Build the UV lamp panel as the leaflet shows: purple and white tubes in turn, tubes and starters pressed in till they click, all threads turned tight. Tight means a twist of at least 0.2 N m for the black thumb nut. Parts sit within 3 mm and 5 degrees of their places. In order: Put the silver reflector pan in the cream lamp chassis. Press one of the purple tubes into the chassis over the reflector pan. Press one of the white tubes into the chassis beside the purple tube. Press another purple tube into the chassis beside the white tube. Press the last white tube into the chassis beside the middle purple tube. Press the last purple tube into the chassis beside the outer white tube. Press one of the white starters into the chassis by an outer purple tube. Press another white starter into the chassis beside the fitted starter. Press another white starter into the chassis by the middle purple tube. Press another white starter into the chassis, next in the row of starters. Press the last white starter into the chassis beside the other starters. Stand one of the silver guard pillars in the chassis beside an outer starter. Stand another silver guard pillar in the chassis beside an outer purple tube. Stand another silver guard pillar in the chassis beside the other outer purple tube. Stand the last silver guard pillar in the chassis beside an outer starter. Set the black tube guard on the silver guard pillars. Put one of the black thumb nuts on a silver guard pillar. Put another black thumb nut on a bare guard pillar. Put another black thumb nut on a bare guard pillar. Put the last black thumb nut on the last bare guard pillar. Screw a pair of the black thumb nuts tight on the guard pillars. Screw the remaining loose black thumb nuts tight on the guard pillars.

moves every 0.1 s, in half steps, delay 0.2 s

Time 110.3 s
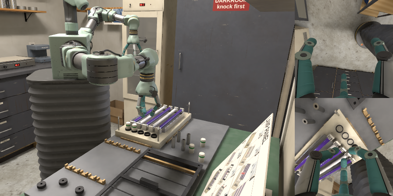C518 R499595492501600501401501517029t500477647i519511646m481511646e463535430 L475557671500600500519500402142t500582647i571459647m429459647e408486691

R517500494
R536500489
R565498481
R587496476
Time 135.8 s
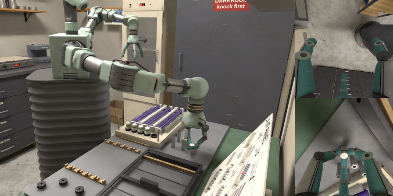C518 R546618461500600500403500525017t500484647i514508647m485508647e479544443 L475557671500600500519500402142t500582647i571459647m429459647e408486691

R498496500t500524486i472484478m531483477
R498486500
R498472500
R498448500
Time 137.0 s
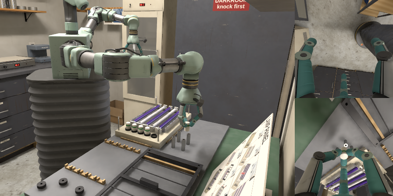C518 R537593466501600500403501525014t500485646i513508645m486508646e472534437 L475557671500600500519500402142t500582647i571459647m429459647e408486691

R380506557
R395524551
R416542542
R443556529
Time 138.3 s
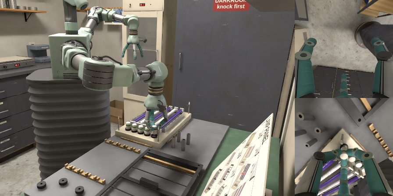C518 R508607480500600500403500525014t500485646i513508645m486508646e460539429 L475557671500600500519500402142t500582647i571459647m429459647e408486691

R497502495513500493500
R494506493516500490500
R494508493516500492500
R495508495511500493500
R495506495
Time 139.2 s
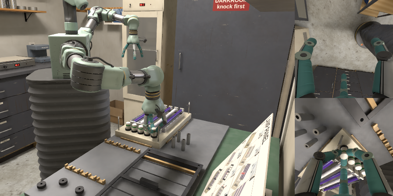C518 R508609479506599510403504525014t500486646i513508645m486508646e453540425 L475557671500600500519500402142t500582647i571459647m429459647e408486691

R501500504485500508500
R501502506484500508500
R501504506487500507500
R501504504
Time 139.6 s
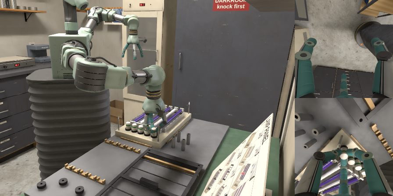C518 R508609479503600504403501525014t500486646i513508645m486507646e458540428 L475557671500600500519500402142t500582647i571459647m429459647e408486691

R500506502
R498508500
R498510499
R498516499
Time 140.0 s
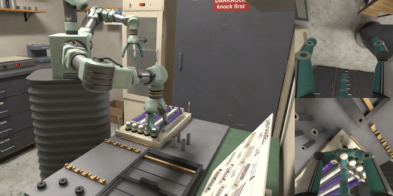C518 R508611480500600500403500525014t500486646i513508645m486508646e460541429 L475557671500600500518500402142t500582647i571459647m429459647e408486691

R498518499
Rm529483478
R498512499
R498508499
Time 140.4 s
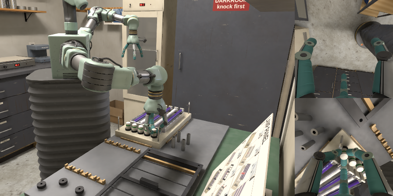C518 R508611480501600500403501525014t500486645i513508645m487508646e460541429 L475557671500600500519500402142t500582647i571459647m429459647e408486691

R498504499
R498500499e504492501
R498498499
R498498499
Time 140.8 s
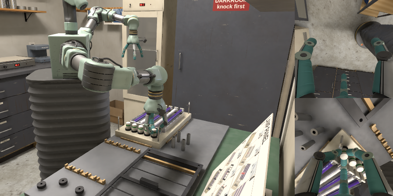C518 R508611480500600500403500525014t500486645i513508645m486508646e460540429 L475557671500600500519500402142t500582647i571459647m429459647e408486691

hold
hold
hold
R498496499t500512494i485491491m517491491
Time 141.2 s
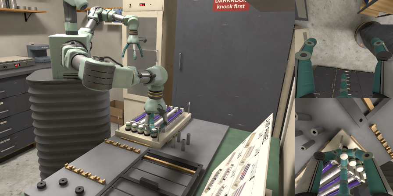C518 R508611480500600500403500525014t500485646i513508645m486508646e461540429 L475557671500600500519500402142t500582647i571459647m429459647e408486691

Rt500501500i499500500m501500500
Rt500499500i501501500m499501500
R498494499t500498500i501501500m499501500
R498484500
R500470500m500500499
R504448499500498500500
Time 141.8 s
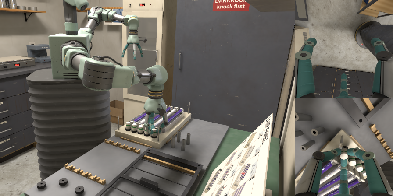C518 R508610480500600500403500525019t500483646i515509646m484509647e460539429 L475557671500600500519500402142t500582647i571459647m429459647e408486691

R511430495500496500500m501499499
R528422487500488500500t500499500i501500500m499500500
R545428481500480500500t500498500i502500500
R563454472500470500500i502501501m499501501
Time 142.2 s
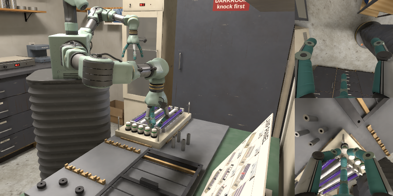C518 R510600479500600500403500523019t500483646i515509646m484509646e460536429 L475557671500600500519500402142t500582647i571459647m429459647e408486691

R574482467500464500500i502501501
R572516467500466500500t500499501
R561542472500470498500
R539560482500480498500
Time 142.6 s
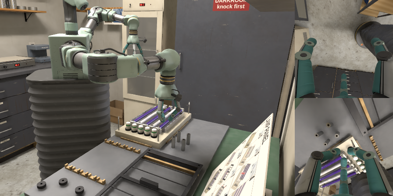C518 R523595473500600501400500503023t500481646i517510646m483510647e465534432 L475557671500600500519500402142t500582647i571459647m429459647e408486691

R522562488
R507552494
R501538498
R500520500
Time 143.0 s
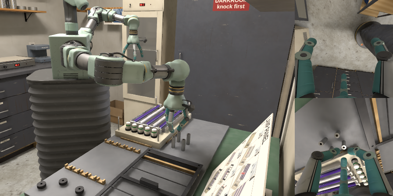C518 R528606471500600500400500494023t500480647i517510646m483510647e468538434 L475557671500600500519500402142t500582647i571459647m429459647e408486691

hold
R498500500
hold
hold
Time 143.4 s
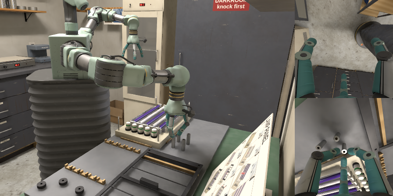C518 R529609471500600500400500494023t500480647i517510646m483510647e469539434 L475557671500600500519500402142t500582647i571459647m429459647e408486691

R496510501
R494522501
R494530501
R496526501
R498516500
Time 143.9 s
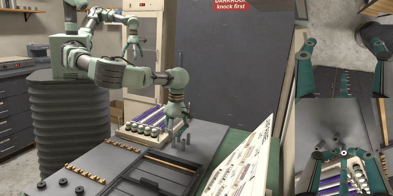C518 R528612471500600500400500494023t500480647i517510646m483510647e469540434 L475557671500600500519500402142t500582647i571459647m429459647e408486691

R498506500
hold
hold
Rt500505500i497498500m504498500
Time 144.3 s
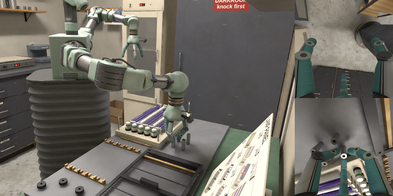C518 R528615471500600500400500494023t500480647i517510646m483510647e469541435 L475557671500600500519500402142t500582647i571459647m429459647e408486691

Rt500506500i496498500
Rt500506500i496497500m505497500
Rt500506500i496497500m505497500
Rt500506500i496497500m505497500
Rt500503499i497499499m503498499
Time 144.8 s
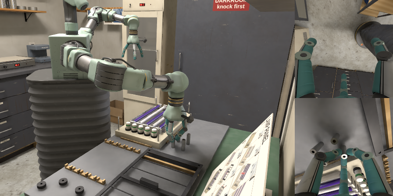C518 R528615471500600500400500494013t500487648i513507647m487507647e469541434 L475557671500600500519500402142t500582647i571459647m429459647e408486691

Rt500506496i493496495m507496495
Rt500509494i488493492m512493492
R498496500t500510494i487493492m513492491
R498486500i489494494
